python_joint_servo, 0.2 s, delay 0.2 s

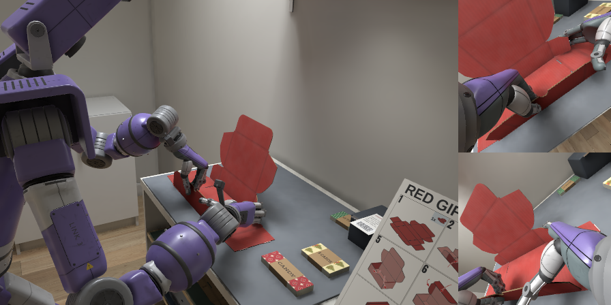R joints 32 34 -13 109 70 -41 55, 511 -101 882, 10 96 -26, 95 -17 -25, 96, tips 15 -36 106, 21 130 107, 5 130 108, -12 131 104. L joints 63 22 -44 119 28 -101 49, 459 33 868, -19 -9 -98, -98 13 17, 0, tips 15 -38 124, 20 -50 126, 4 -50 124, -12 -47 122. Torso joints 406. Base. Camera 40 -938 1411, 45 81 -37, 88 -48 2
right.servo_j([0.554, 0.594, -0.224, 1.904, 1.223, -0.713, 0.969])
right.gripper.move(0.096)
right.move_thumb(0.015, -0.036, 0.106)
right.move_index(0.021, 0.130, 0.107)
right.move_middle(0.005, 0.130, 0.108)
right.move_ring(-0.012, 0.131, 0.104)
left.servo_j([1.098, 0.383, -0.760, 2.070, 0.493, -1.767, 0.862])
left.gripper.move(0.000)
left.move_thumb(0.015, -0.038, 0.124)
left.move_index(0.020, -0.050, 0.126)
left.move_middle(0.004, -0.050, 0.124)
left.move_ring(-0.012, -0.047, 0.122)
torso.move(0.406)
base.move(0.000, 0.000, 0.000)

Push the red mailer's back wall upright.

right.servo_j([0.622, 0.501, -0.289, 1.881, 1.074, -0.729, 1.059])
right.move_thumb(0.015, -0.037, 0.106)
left.servo_j([1.088, 0.387, -0.766, 2.064, 0.490, -1.757, 0.858])
left.move_thumb(0.017, -0.058, 0.117)
left.move_index(0.019, -0.038, 0.121)
left.move_middle(0.004, -0.048, 0.123)
left.move_ring(-0.012, -0.044, 0.120)
